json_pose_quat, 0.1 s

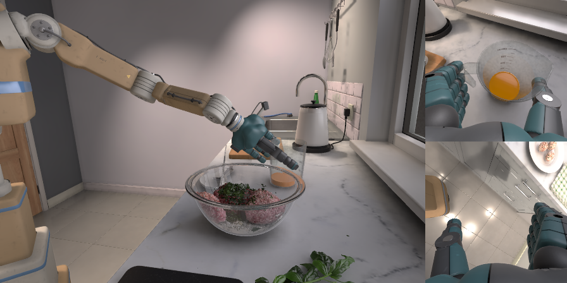R 651 -252 208, 30 31 -90, 95 -13 28, 156, tips 0 -96 181, 43 93 184, 14 93 184, -14 93 184, -43 93 184. L 423 879 95, 23 73 -65, 96 -29 0, 153, tips 0 97 179, 43 -82 183, 14 -82 183, -14 -82 183, -43 -82 183. Camera 1054 293 351, -86 46 -23, 48 88 -4
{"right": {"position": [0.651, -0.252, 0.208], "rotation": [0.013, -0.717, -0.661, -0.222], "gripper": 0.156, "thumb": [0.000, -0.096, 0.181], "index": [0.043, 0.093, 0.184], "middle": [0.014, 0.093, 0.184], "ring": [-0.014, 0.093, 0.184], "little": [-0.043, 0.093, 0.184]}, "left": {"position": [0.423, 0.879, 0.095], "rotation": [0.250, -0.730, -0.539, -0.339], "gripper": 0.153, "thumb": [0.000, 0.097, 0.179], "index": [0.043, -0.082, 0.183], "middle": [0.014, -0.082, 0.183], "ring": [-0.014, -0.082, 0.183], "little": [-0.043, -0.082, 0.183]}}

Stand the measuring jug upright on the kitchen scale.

{"right": {"rotation": [0.013, -0.717, -0.660, -0.223]}, "left": {"position": [0.421, 0.877, 0.107], "rotation": [0.255, -0.731, -0.536, -0.336], "gripper": 0.138, "thumb": [0.000, 0.074, 0.188], "index": [0.043, -0.068, 0.186], "middle": [0.014, -0.068, 0.186], "ring": [-0.014, -0.070, 0.185], "little": [-0.043, -0.070, 0.185]}}
